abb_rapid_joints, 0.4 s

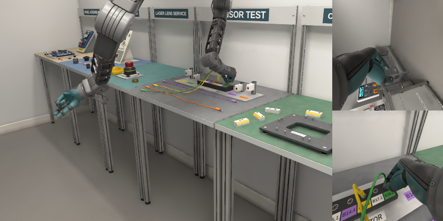R joints 21 51 -109 99 -148 90 70, 55 -414 62, 25 -51 -82, -89 -46 2, 0, tips 16 38 124, 16 58 127, 7 46 62, -10 43 55. L joints 8 49 -57 81 -44 -48 53, 471 435 100, 35 73 -58, -90 43 0, 15, tips 15 -26 124, 15 -68 126, 6 -44 75, -10 -40 66. Torso joints 673. Base. Camera -573 1276 539, 50 -80 -34, -86 -51 -6
T_ROB_R: MoveAbsJ [21.3,50.9,-109.3,98.6,-147.7,90.2,70.2], vmax, fine, tool0;
T_ROB_R: g_MoveTo 0.0;
T_ROB_R: Set_thumb [15.9,38.4,124.5];
T_ROB_R: Set_index [16.2,58.4,127.3];
T_ROB_R: Set_middle [6.5,45.6,62.2];
T_ROB_R: Set_ring [-9.8,43.2,55.4];
T_ROB_L: MoveAbsJ [8.3,48.6,-57.3,81.5,-43.7,-47.8,53.0], vmax, fine, tool0;
T_ROB_L: g_MoveTo 15.0;
T_ROB_L: Set_thumb [15.0,-25.6,124.3];
T_ROB_L: Set_index [15.2,-67.7,125.6];
T_ROB_L: Set_middle [6.5,-43.5,74.8];
T_ROB_L: Set_ring [-9.8,-40.2,66.3];
Set_torso [673.3];
Set_base [0.0,0.0,0.0];

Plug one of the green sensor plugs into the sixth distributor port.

T_ROB_R: MoveAbsJ [21.5,51.4,-109.3,99.2,-147.9,90.2,70.2], vmax, fine, tool0;
T_ROB_R: Set_thumb [19.1,71.4,108.5];
T_ROB_R: Set_index [22.9,19.2,107.2];
T_ROB_R: Set_middle [6.5,45.7,62.1];
T_ROB_R: Set_ring [-9.8,43.3,55.3];
T_ROB_L: MoveAbsJ [8.3,48.5,-57.3,81.4,-43.7,-47.8,53.0], vmax, fine, tool0;
T_ROB_L: g_MoveTo 14.8;
T_ROB_L: Set_thumb [14.6,-25.9,124.7];
T_ROB_L: Set_index [15.0,-68.0,125.6];
T_ROB_L: Set_middle [6.0,-43.6,74.4];
T_ROB_L: Set_ring [-9.8,-40.1,65.7];
